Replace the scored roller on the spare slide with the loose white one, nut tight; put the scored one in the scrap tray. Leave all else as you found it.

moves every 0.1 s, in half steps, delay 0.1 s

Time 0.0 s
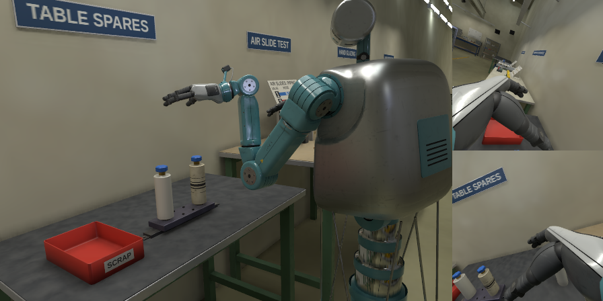C511 R555532596423545455445488583096t515488623i521606624m504606625e665556610 L464511525416535541548516586096t515512623i521394624m504394625e525570513

hold
B501500505
B503501519
B505502537
B507503552
B508504560
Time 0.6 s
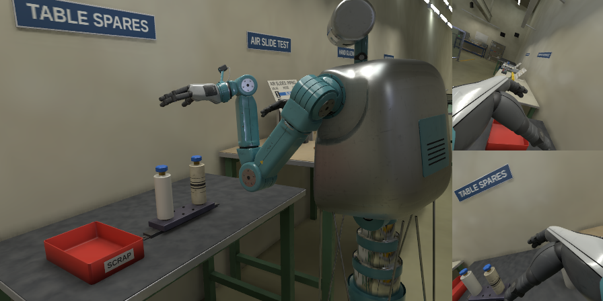C511 R544532591428545447437488577096t515488623i521606624m504606625e652556615 L461511510412535532539516591096t515512623i521394624m504394625e522570505

B508504560
B508504554
B506503543
B503502527
B501500510
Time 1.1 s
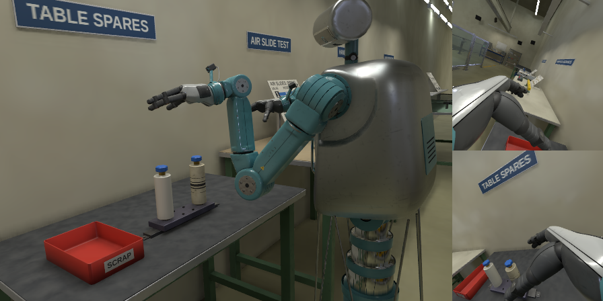C511 R525532578439545435424488564096t515488623i521606624m504606625e627556621 L457512483408535516522516596096t515512623i521394624m504394625e519570489

hold
hold
hold
hold
hold
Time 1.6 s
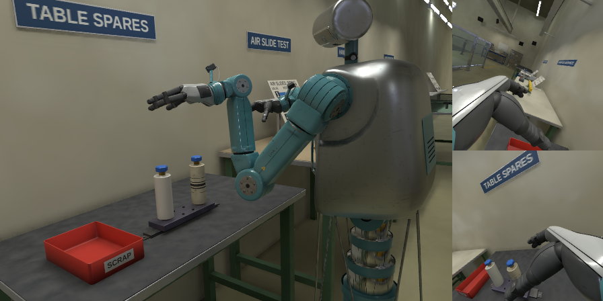C511 R525532578439545435424488564096t515488623i521606624m504606625e627556621 L458511483408535515522516596096t515512623i521394624m504394625e520570490

hold
R505512522503504495500t500504501i500497501m500496500 Lt500497501i500503501m500504500
R508526545506510488500t500509501i500491501m500491500 Lt500491501i500509501m500509500
R511540568508516481500t500506501i500493501m500499500 Lt500488501i500511501m500512500
R512546580509518480500t500520503i500487502m500492500 Lt500488500i500512500m500512500
R514550586511520478500t500503500i500498500m500496500 Lt500489500i500511500m500512500
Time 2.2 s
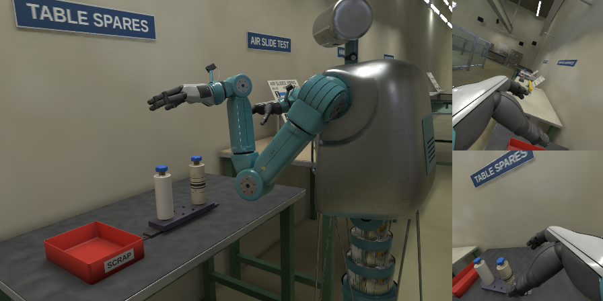C511 R527538589439554442428492569089t515496624i521597626m504601625e633552624 L458511483408535515522516596083t515502625i521405626m504404625e520570490

R516550587513520477500t500502500i500498500 Lt500489500i500511500m500512500
R513550587511520476500t500501500i500499500m500498500 Lt500487500i500507500m500504500
R513550587511520476500t501523500i499485501m500491500 Lt500498500i500500499m500501500
R513550587511520476500t500501500i500500499m500499500 Lt500498500i500502500m500502500
R514550586513520477500t500512499i500493500m500495500 Lt501483498i500513499m500509499
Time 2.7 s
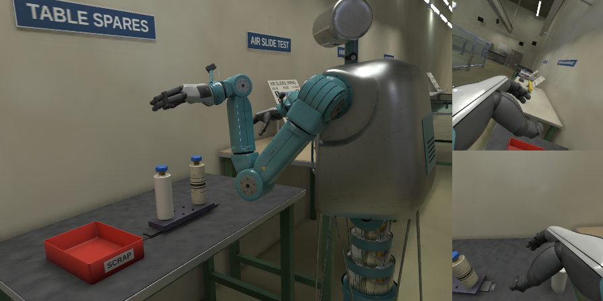C511 R531552613443572460441498581062t516512626i521586627m504592625e639547627 L458511483408535515522516596059t515489624i521415625m504414625e520570490

R514552586513520477500t499486499i501509499m500503500 Lt500499500i500502500m500502500
R512552585511520478500t500489499i500506499 Lm500500501
R510550584510520477500 Lm500497500
R511546581511518478500
R510538564509514483500t500498499 Lt500502500
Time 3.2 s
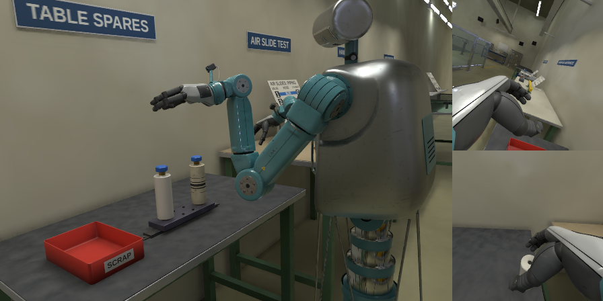C511 R534566636454585476456501590078t515500625i521594625m504594625e638545628 L458511483408535515522516596055t515487625i521418625m504418625e520570490

R508528545507512487500
R503516523
hold
hold
hold
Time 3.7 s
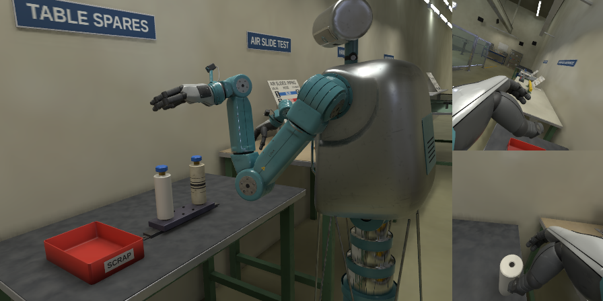C511 R536571644459590483462500593080t515499624i521594625m504594625e636545628 L458511483408535515522516596056t515488624i521418625m504417625e520570490

hold
L497494502497500502500
L495486507495500507500
L492476512492500512500
L489466519487500518500
L487456526482500522500
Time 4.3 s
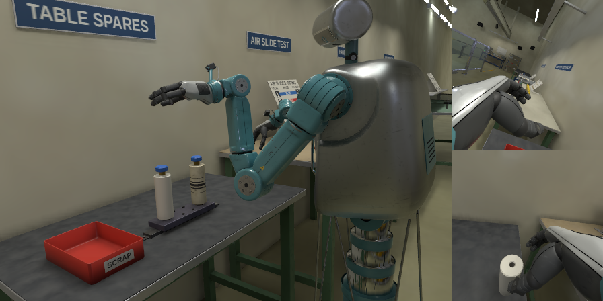C511 R535571644459590483462500593080t515499624i521594625m504594625e636545628 L456506486405529513520524595056t515488625i521418625m504417625e518570488

L486448534477502526500
L486440547474504531500e486494486
L489434560470506536500e485494484
L493432575464510541500e481492479
L498436591458514544500e478492472
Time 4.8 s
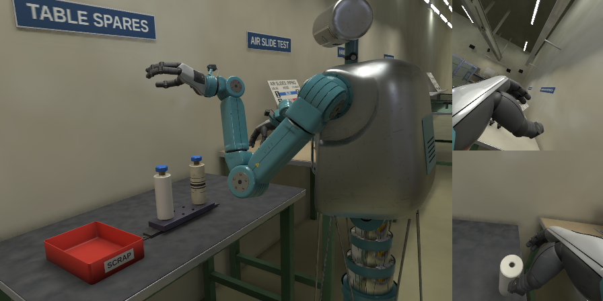C511 R536571644459590483462500593080t515499624i521594625m504594625e636545628 L453489499401503513512553584056t515489625i521418625m504417625e513568484

L503444610452516546500e478490469
L511458629449520548500e475486466
L517480647443526548500e475486461
L523506661435532547500e473484460
L527530660431538542500e474480457
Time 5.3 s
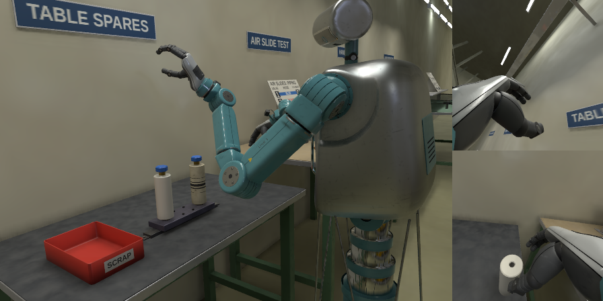C511 R535571644459590483462500593080t515499624i521594625m504594625e636545628 L456480536411475538495588547056t515489625i521418625m504417625e507564476

L535540643437546537500e472476456
L544538616445554531500e472472458
L552536594449558523500e470470460
L557544578448560515500e470466460
L563556567448564508500e471464464
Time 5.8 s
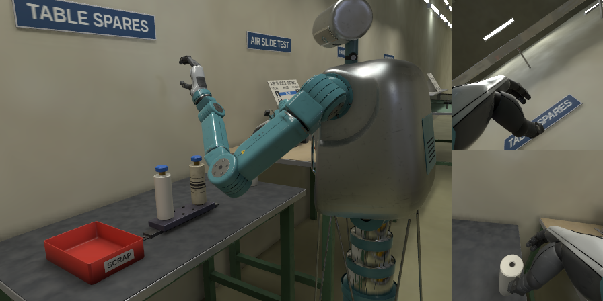C511 R535571644459590483462500593080t515499624i521594625m504594625e636545628 L469491567445487583482598504056t515489625i521418625m504417625e500557466

L582560565447570501500e474462483
L602560567447572491500e475462507
L609560564444568484500e476462524
L601568553436558477500e478462533
L585574540430544474500e481460533
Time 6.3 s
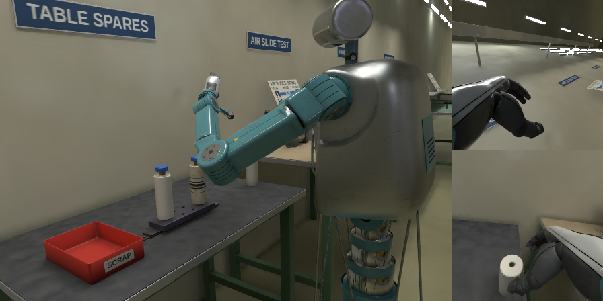C511 R536571644459590483462500593080t515499624i521594625m504594625e636546628 L495510585502535594483592466056t515489625i521418625m504417625e494547468

L566580525425530473500e482458532
L544580511423514474500e484456531
L521580501422498475500e485456530
L504574492423484477500e487456528
L488566484425472480500
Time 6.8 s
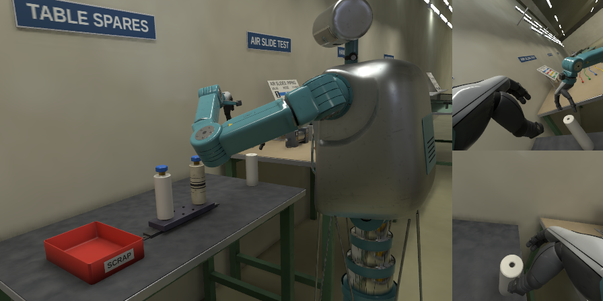C511 R535571644459590483462500593080t515499624i521594625m504594625e636545628 L506533586524583550498552415056t515489625i521417625m504417625e490536476

L473556478432460485500
L460544473439450487500
L454534468445444492500
L450524466453438496500
L447512465463436501500
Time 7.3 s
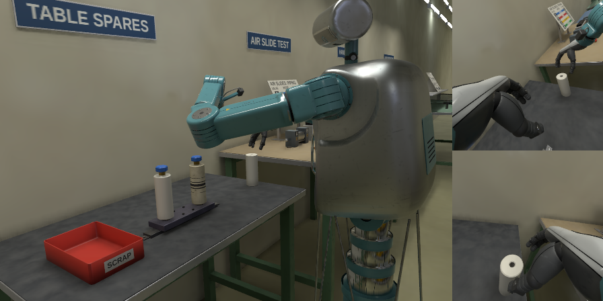C511 R535571644459590483462500593080t515499624i521594625m504594625e636545628 L495545577521597512544501410056t515489625i521417625m504417625e487525481

L447502465469436506500
L447496465475436507500
L450490466482438509500e499466511
L453486466486444511500e499466508
L460482468490450513500e500472510
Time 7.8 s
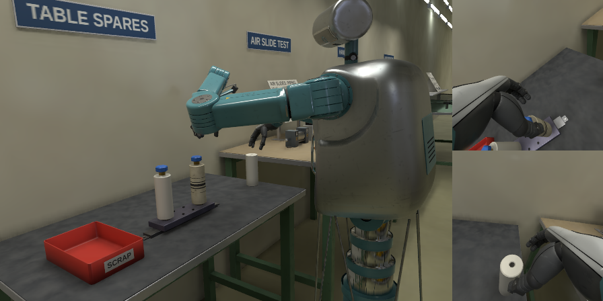C511 R535571644459590483462500593080t515499624i521594625m504594625e636545628 L481543567512599501585490449056t515489625i521417625m504417625e487517485

L465480472494456512500e501478507
L471480477497462512500e501480507
L477484480497468510500e501482504
L482488484499476508500
L487490487498482507500
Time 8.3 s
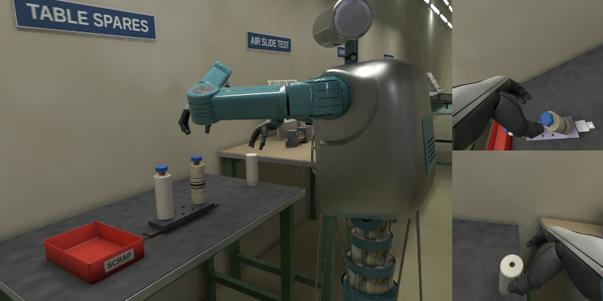C511 R535571644459590483462500593080t515499624i521594625m504594625e637545628 L474539561502600501598498480056t515489625i521417625m504417625e487512486

R500500500 L494494492498490504500
hold
L500500500
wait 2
L500478500e500478500
L500458500e501458502
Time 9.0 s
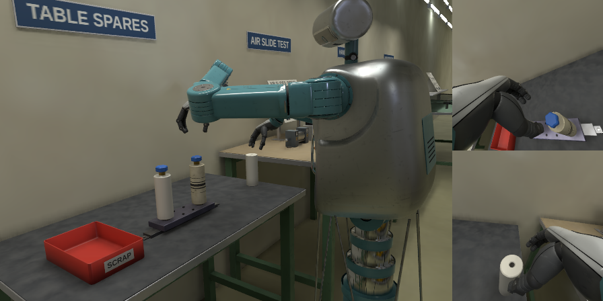C511 R535571644459590483462500593080t515499624i521594625m504594625e636545628 L473537560500600500599500484056t515489625i521417625m504417625e487510486

L500466500e501462494
L501498502e499480493
L498542501e497504490
L500576500e494530487
L500590500e496542488
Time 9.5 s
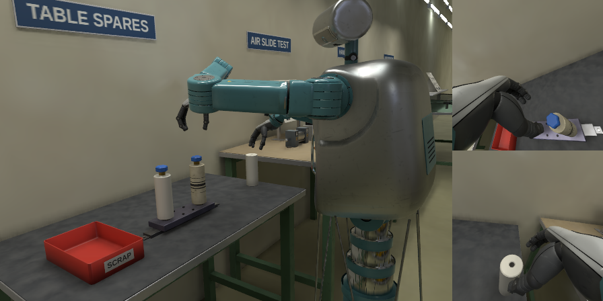C511 R535571644459590483462500593080t515499624i521594625m504594625e636545628 L473540560500600500599500484056t515489625i521417625m504417625e487507485

L500586500501500502500
L500568500
L500548500
L500524500
hold
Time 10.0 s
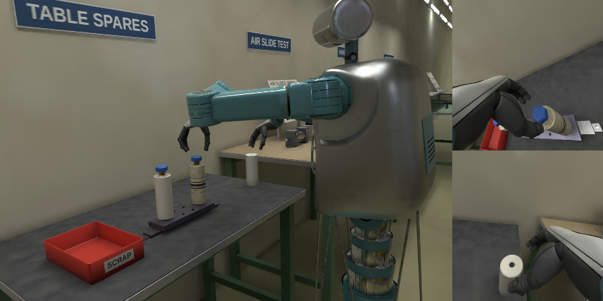C511 R535571644459590483462500593080t515499624i521594625m504594625e637545628 L473556560500600500599500484056t515489625i521417625m504417625e487515483

L500500500
hold
hold
L498516501t500495500i500505500m500505500
L497532502t500492500i500508500m500507500
L498540504t500488500i500512500m500512500
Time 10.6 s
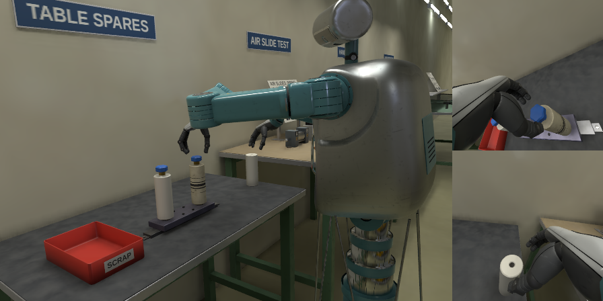C511 R535571644459590483462500593080t515499624i521594625m504594625e637545628 L472559560500600500599500484049t515485625i521422625m504421625e487517483

L498536504500498500500t500489500i500512500m500511500
L497520502t500490500i500511500m500511500
L497508500t500501499i500501500m500501500
Lt501483495i499508497m500503498
L500504500500496500500t503466487i499518493m500508496
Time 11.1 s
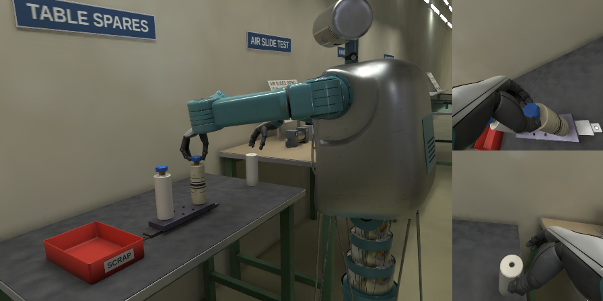C511 R536571644459590483462500593080t515499624i521594625m504594625e637545628 L472564561500600500599500485032t516478624i521431625m504430625e487519484

L500502500500480500500t505455480i499526490m500513495
L499500498500460500500t505458481i499526490e509496534
L496500498499440498500t506457480i499528489m501516495e515490552
L498502497499420498500t508459482i499526490m501516495e522474567
L498502494499402498500t510465487i498520493m501513496e531456580
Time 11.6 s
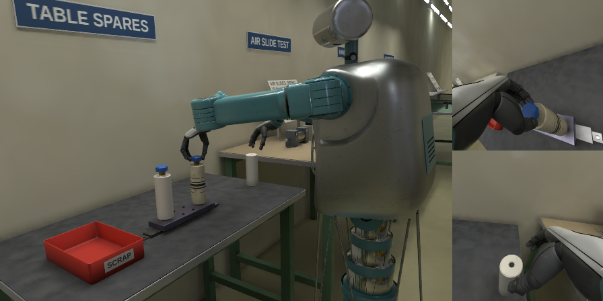C511 R536571644459590483462500593080t515499624i521594625m504594625e637545628 L472564561500600501597499526028t508475623i524435624m504429625e490517494

L498502494498398501500t510476493i497512496m500509497e539450584
L501500494498430501500t504492499i498504499m500503499e529464556
L500500497500480500500t499500500i501500500m500499500e510478515
L500500500500542500500t497501500i501500500e486460473
L502500499500588500500t497501499i500499500m500498500e469452435
